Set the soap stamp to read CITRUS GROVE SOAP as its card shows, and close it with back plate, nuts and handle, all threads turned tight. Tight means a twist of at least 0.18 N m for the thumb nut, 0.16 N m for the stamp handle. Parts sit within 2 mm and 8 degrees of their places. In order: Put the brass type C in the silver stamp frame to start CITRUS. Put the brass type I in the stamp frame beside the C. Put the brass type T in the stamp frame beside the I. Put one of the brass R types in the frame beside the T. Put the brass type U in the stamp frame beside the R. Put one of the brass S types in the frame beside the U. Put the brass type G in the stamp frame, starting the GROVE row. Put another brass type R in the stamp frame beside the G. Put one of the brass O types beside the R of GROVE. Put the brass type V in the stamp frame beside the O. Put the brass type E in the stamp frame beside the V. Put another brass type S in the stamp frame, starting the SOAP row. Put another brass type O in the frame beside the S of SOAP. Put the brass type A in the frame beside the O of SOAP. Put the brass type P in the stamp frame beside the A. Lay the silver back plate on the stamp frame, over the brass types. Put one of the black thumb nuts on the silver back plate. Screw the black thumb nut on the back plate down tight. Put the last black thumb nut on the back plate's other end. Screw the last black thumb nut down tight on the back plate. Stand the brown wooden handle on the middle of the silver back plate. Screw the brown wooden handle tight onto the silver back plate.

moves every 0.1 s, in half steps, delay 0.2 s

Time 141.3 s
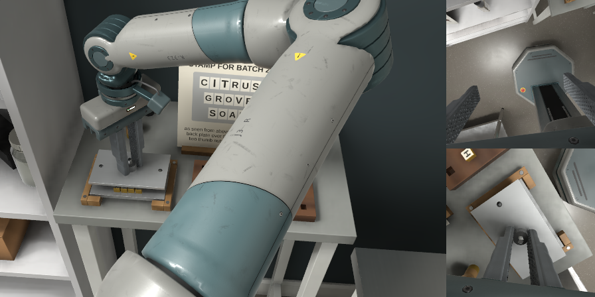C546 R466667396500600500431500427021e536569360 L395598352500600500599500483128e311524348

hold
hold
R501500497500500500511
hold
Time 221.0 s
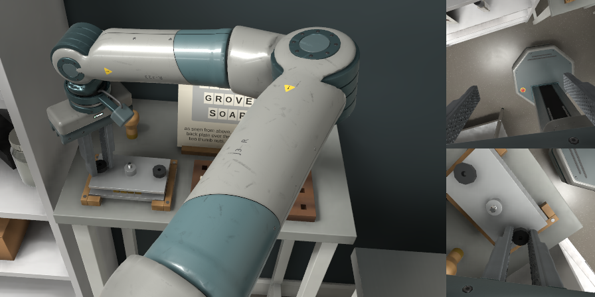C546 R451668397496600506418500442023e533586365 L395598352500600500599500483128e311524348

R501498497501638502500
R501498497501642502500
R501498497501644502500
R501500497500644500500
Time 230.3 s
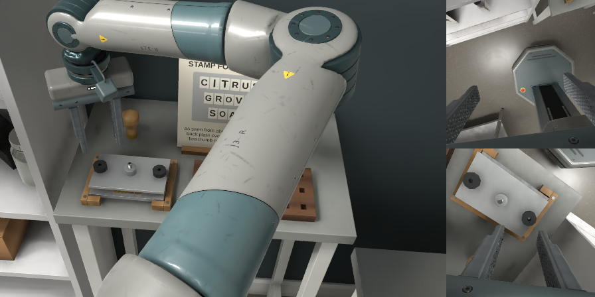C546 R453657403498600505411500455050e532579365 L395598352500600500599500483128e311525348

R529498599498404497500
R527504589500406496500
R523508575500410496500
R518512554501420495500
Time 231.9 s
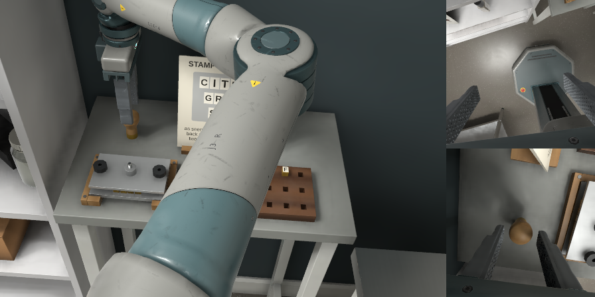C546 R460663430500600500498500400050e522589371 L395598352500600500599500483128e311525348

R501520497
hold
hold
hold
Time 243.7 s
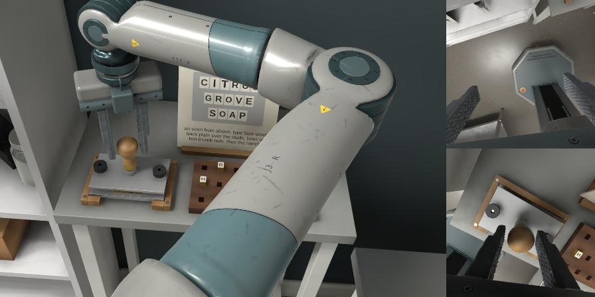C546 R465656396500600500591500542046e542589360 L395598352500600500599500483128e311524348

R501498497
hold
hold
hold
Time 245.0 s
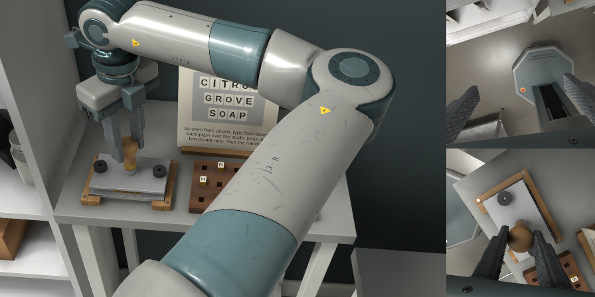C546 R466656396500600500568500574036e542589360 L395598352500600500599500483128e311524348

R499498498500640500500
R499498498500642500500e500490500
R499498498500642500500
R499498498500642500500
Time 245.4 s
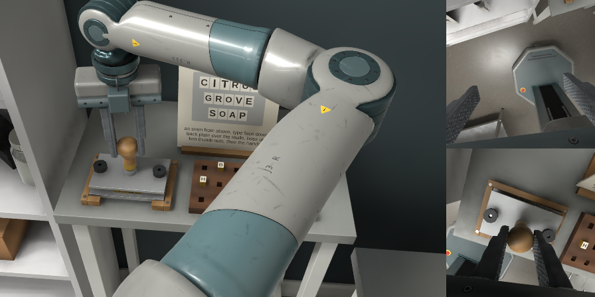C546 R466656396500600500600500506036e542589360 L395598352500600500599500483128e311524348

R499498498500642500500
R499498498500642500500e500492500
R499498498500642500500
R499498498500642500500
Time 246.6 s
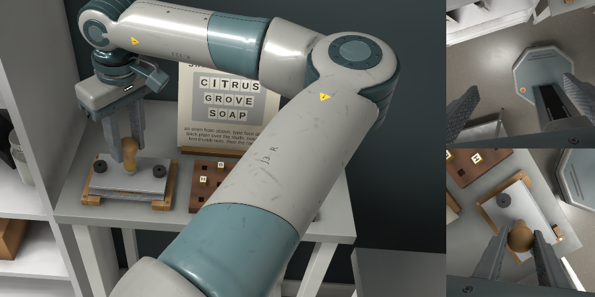C546 R466656396500600500425500434036e542583360 L395598352500600500599500483128e311524348

R499498498501642502500
R499498498501642502500e497486499
R499498498500642500500
R499498498501642502500
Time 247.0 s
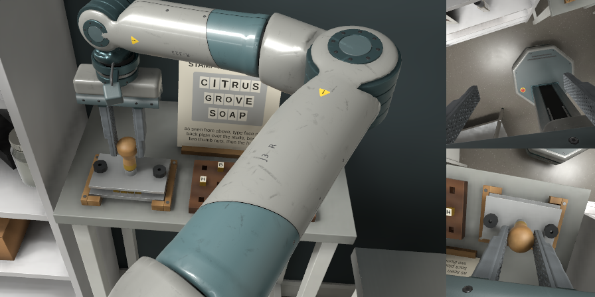C546 R466656396500600500401500511036e542581360 L395598352500600500599500483128e311524348

R499498498501642502500
R499498498501642502500e499486498
R499498498501642502500
R499498498501620502500
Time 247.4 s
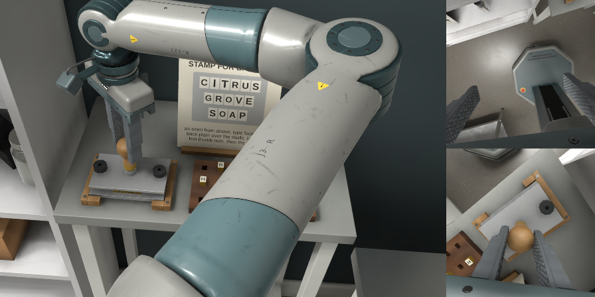C546 R466656396500600500441500581036e541579360 L395598352500600500599500483128e311524348

R499498498501578502500
hold
hold
hold
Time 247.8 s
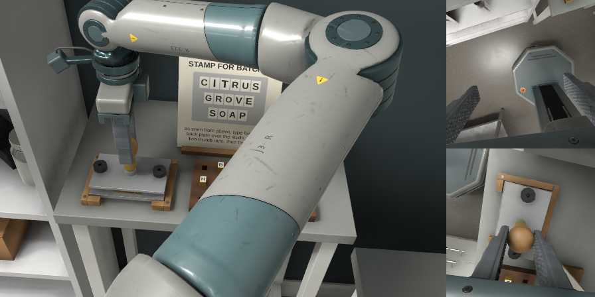C546 R466656396500600500501500600036e541576359 L395598352500600500599500483128e311524348

hold
R499498498500500500510
hold
hold
hold
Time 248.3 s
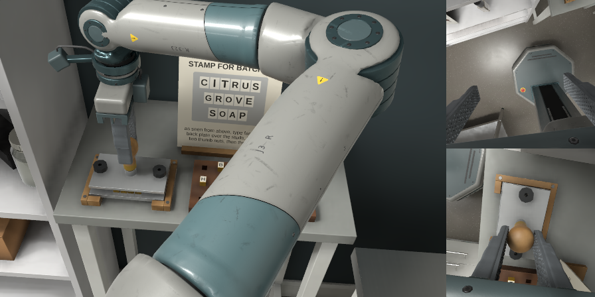C546 R466656396500600500502500600036e541576359 L395598352500600500599500483128e311524348

R502500499502496499500
R502500499502458499500
R501498497500414500500e503510501
R499498498500378500500
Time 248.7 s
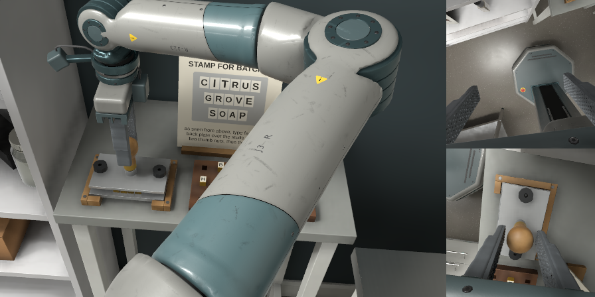C546 R465656396500600500500500600046e541576359 L395598352500600500599500483128e311524348

R499498498500360500500
R501498497500356500500e499512503
R501498497500356500500
R501498497500358500500
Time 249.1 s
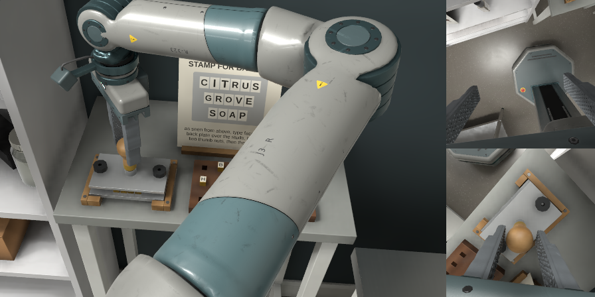C546 R465656396500600500437500577046e541578360 L395598352500600500599500483128e311524348

R501498497500358500500
R502498499501358502500
R502498499501358502500
R501498497500358500500e501512502
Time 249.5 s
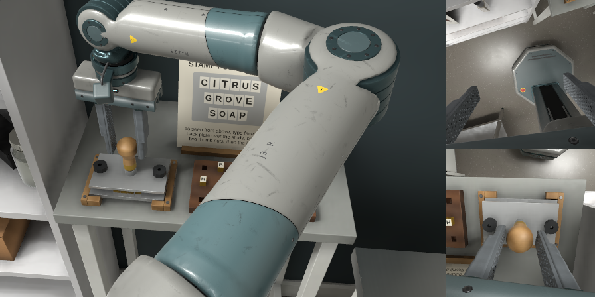C546 R465656396500600500400500505046e541580360 L395598352500600500599500483128e311524348

R499498498502358499500
R499498498502358499500
R499498498500358500500
R501498497500358500500e503514501
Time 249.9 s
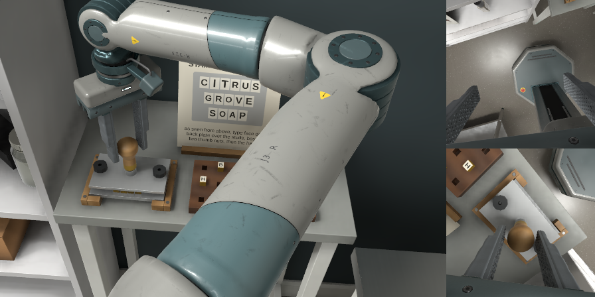C546 R465656396500600500429500430046e542583360 L395598352500600500599500483128e311524348

R501498497500358500500
R501500497500358500500
R501500497500358500500
R501498497500358500500e497506502
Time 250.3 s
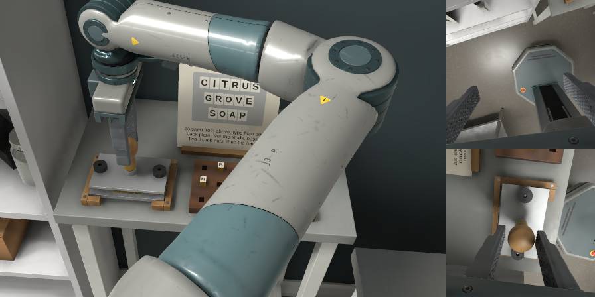C546 R465656396500600500514500401046e542586360 L395598352500600500599500483128e311524348

R501498497502358499500
R501498497502358499500
R499498498500358500500
R499498498500360500500
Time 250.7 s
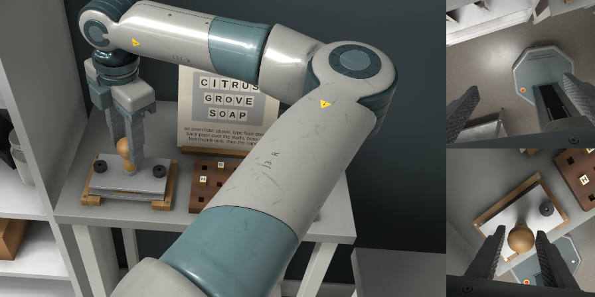C546 R465656396500600500576500435046e542587360 L395598352500600500599500483128e311524348

R499498498500360500500e497506502
R501498497502358499500
R501498497502358499500
R501498497502360499500
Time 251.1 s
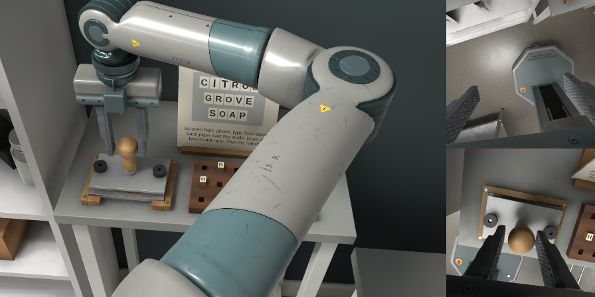C546 R465656396500600500599500512046e542589360 L395598352500600500599500483128e311524348

R501498497500392500500
R502500499500436500500
hold
hold
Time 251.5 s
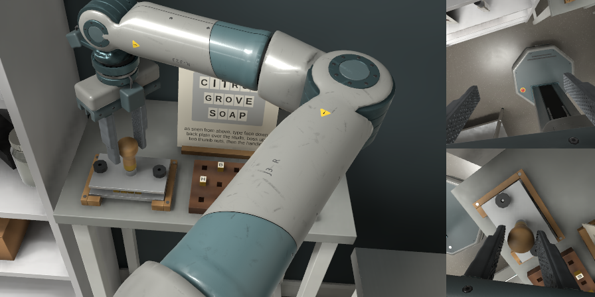C546 R465656396500600500566500575046e543590360 L395598352500600500599500483128e311525348

hold
hold
R501498497500500500460
R501498497500500500460
R499498498500500500460
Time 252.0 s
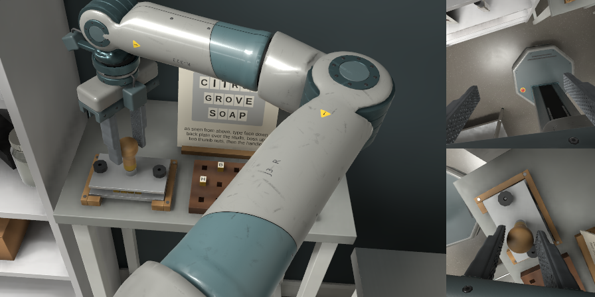C546 R465656396500600500561500580046e543590360 L395598352500600500599500483128e311525348

R499498498500500500490
R499498498500514500490
R501498497500554500490
R501498497500598500500
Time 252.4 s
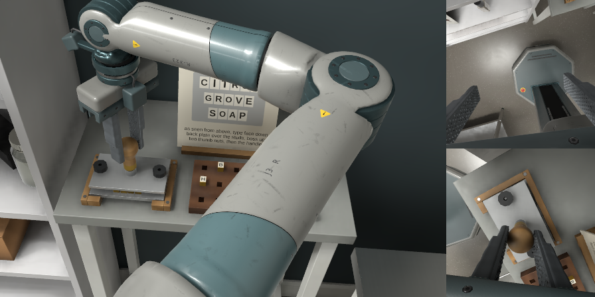C546 R465656396500600500561500579036e543590360 L395598352500600500599500483128e311525348

R501498497500626500500
R499498498500638500500e500492500
R499498498500640500500
R498498497500642500500
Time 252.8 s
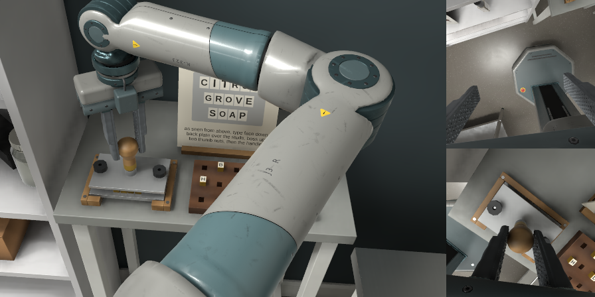C546 R466656396500600500593500536036e543590360 L395598352500600500599500483128e311525348

R498498497500642500500e496486500
R498498497500642500500
R498498497501642502500
R498498497501642502500
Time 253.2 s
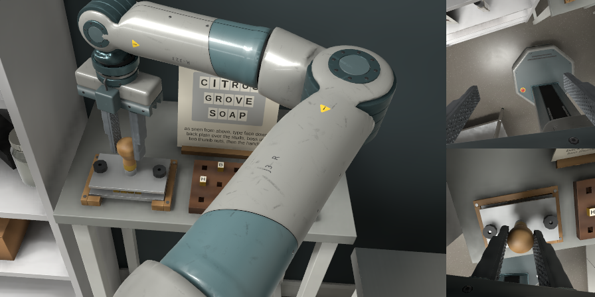C546 R466656396500600500585500447036e542587360 L395598352500600500599500483128e311525348

R499498498499642503500
R499498498499642503500e502492499
R499498498501642502500
R499498498500642500500
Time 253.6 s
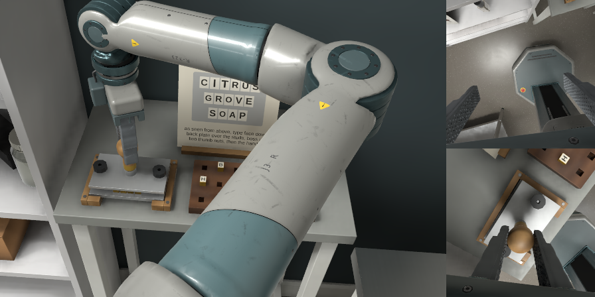C546 R466656396500600500528500404036e542586360 L395598352500600500599500483128e311525348

R499498498500642500500
R499498498500642500500e497486499
R499498498500642500500
R499498498500642500500
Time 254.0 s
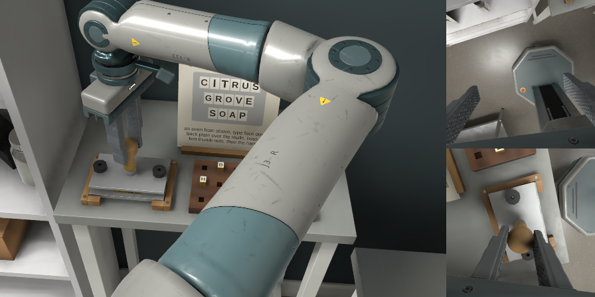C546 R466656396500600500449500414036e542585360 L395598352500600500599500483128e311525348

R499498498500642500500
R499498498501642502500e499486498
R499498498501642502500
R499498498500642500500
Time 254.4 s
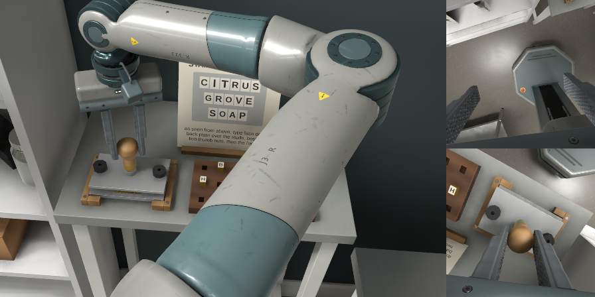C546 R466656396500600500402500480036e542582360 L395598352500600500599500483128e311525348

R499498498500642500500
R499498498501642502500e495482499
R499498498501642502500
R499498498500644500500
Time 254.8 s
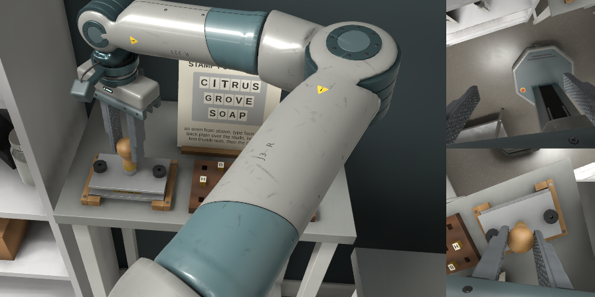C546 R465656396500600500425500567036e541579359 L395598352500600500599500483128e311525348

R499498498500638500500
R499498498501600502500
R499498498501554502500
hold
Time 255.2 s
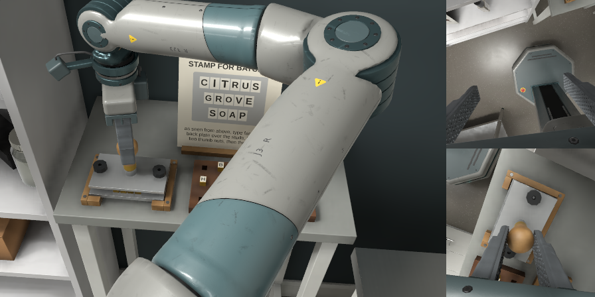C546 R465656396500600500487500599036e541577359 L395598352500600500599500483128e311525348

R499498498500506500500
hold
hold
R499498498500500500510
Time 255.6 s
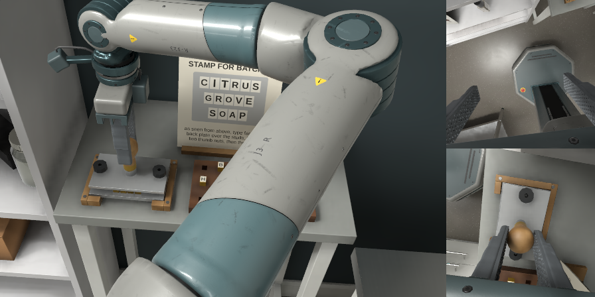C546 R465656396500600500502500600036e541576359 L395598352500600500599500483128e311525348

hold
R501498497
hold
R502498496502474499500
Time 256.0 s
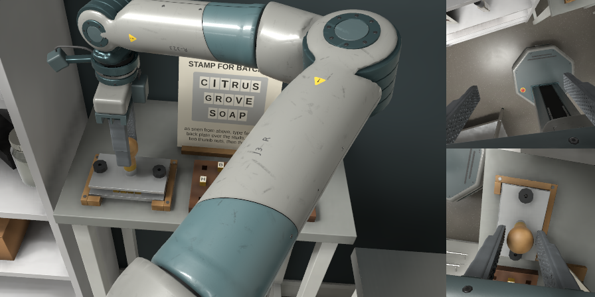C546 R465656396500600500502500600046e541576359 L395598352500600500599500483128e311525348

R501498497502428499500
R501498497500386500500e504514502
R502498499500366500500
R502498499500360500500
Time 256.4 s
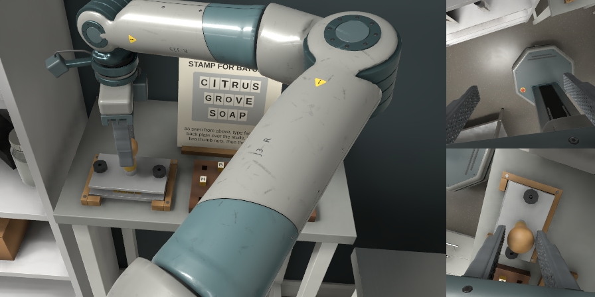C546 R465656396500600500479500598046e541577359 L395598352500600500599500483128e311525348

R501498497500358500500
R501498497500358500500e501516502
R499498498500358500500
R499498498500358500500
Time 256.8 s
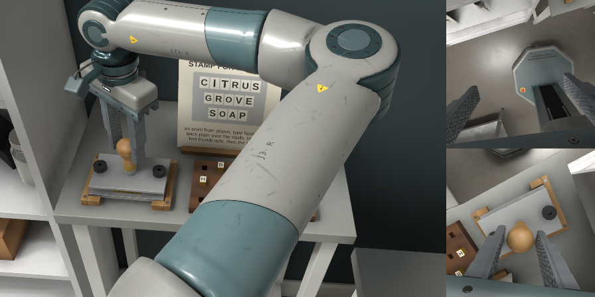C546 R465656396500600500414500552046e541579360 L395598352500600500599500483128e311525348

R499498498500358500500
R501500497500358500500e501512502
R502498499501358502500
R501498497501358502500
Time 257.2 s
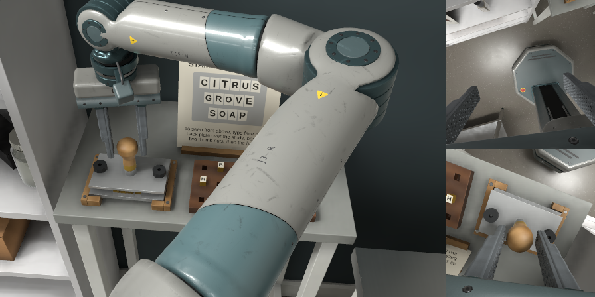C546 R465656396500600500407500462046e542583360 L395598352500600500599500483128e311525348

R501498497500358500500
R501500497502360499500
R501498497502360499500
R501498497500358500500e501512502
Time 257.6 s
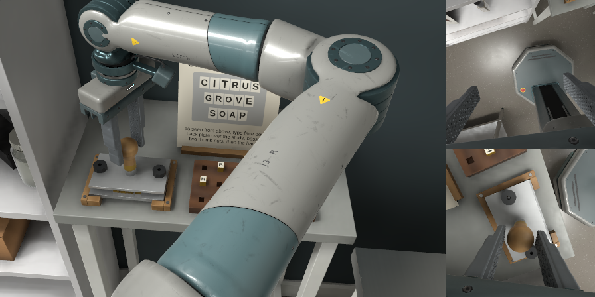C546 R465656396500600500465500406046e542585360 L395598352500600500599500483128e311525348

R501498497500358500500
R499498498500358500500
R499500498500358500500
R501498497502358499500e497506502
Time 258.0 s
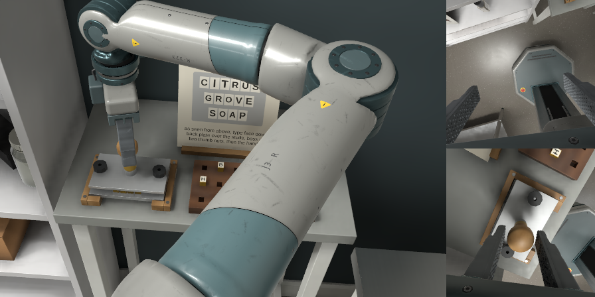C546 R465656396500600500536500407046e542586360 L395598352500600500599500483128e311525348

R501498497502358499500
R501498497502358499500
R501498497500358500500
R501498497500358500500
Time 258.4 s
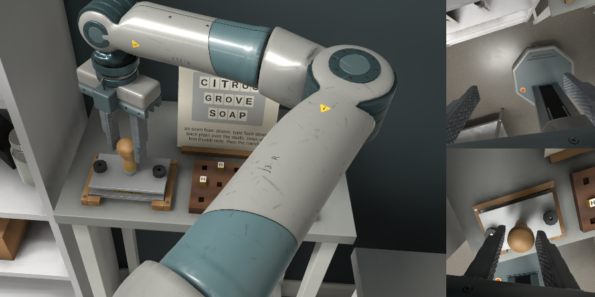C546 R465656396500600500596500473046e543588360 L395598352500600500599500483128e311525348

R502498499499358498500e499510503
R500498500502358499500
R499498498502376499500
R499500498502418499500
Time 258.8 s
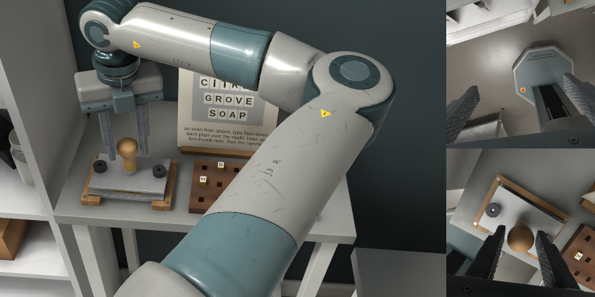C546 R466656396500600500590500544046e543590360 L395598352500600500599500483128e311525348

hold
R501498497
hold
hold
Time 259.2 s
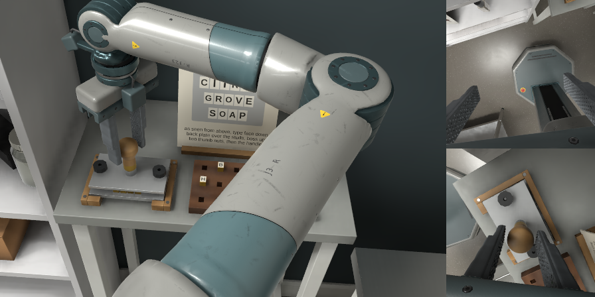C546 R465656396500600500561500580046e542591361 L395598352500600500599500483128e311524348

R501498497500500500460
R501498497500500500460
R501498497500500500490
R501498497500500500490
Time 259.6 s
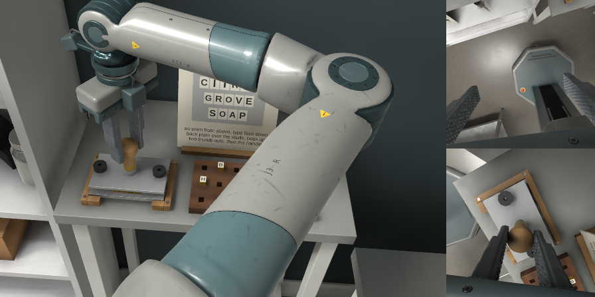C546 R465656396500600500560500580036e542591361 L395598352500600500599500483128e311524348

R501498497500504500490
R501498497500538500500
R501500497500582500500e500494500
R501500497500618500500
R501500497498634501500
R501500497498640501500e496488500
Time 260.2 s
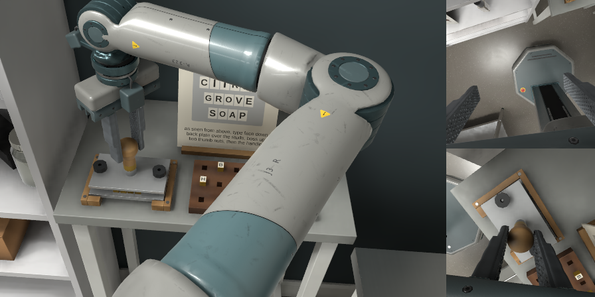C546 R465656396500600500574500567036e543591361 L395598352500600500599500483128e311524348

R501500497498642501500
R501500497501642502500
R501500497501642502500
R501500497501642502500
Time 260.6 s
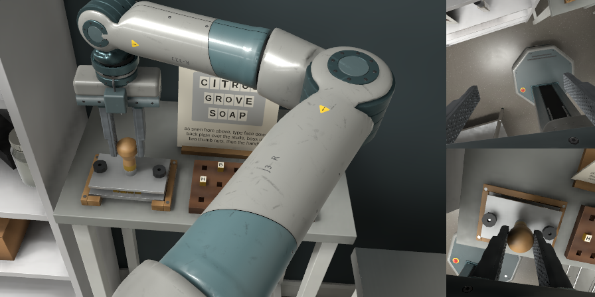C546 R466656396500600500600500494036e542588360 L395598352500600500599500483128e311525348

R499500498501642502500
R499500498501642502500e502492499
R499500498501642502500
R499500498501642502500
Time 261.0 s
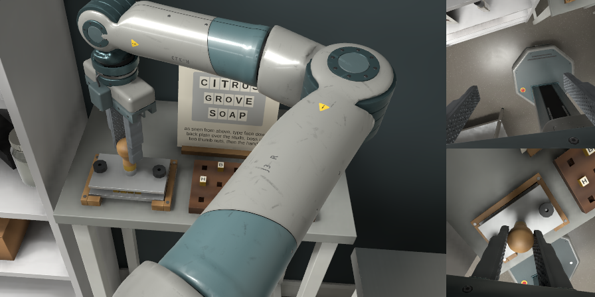C546 R466656396501600500563500422036e542587360 L395598352500600500599500483128e311525348

R499500498501642502500e499488498
R499500498501642502500
R499500498501642502500
R499500498501642502500
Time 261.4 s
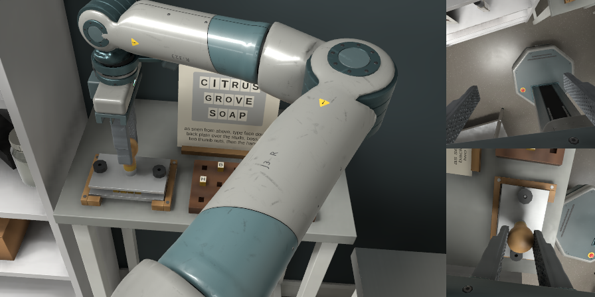C546 R466656396500600500475500403036e542585360 L395598352500600500599500483128e311525348

R499500498500642500500
R499500498500642500500e494484501
R499500498500642500500
R499500498500642500500
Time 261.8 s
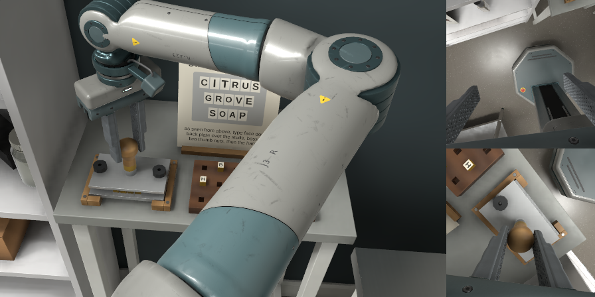C546 R466656396500600500417500444036e542584360 L395598352500600500599500483128e311525348

R499500498500642500500
R499500498500642500500
R499500498500642500500
R499500498500642500500e497486499
